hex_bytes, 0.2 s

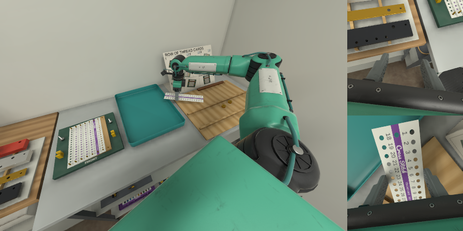R 27 463 624, 0 100 0, 14 0 99, 67. L -597 413 -34, -5 79 61, 100 0 8, 60. Base. Head -39 46. Camera 1346, 0 73 69, 100 0 0

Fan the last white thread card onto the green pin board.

A496557FB7FB7F6950784800800800800800800745800800800800800
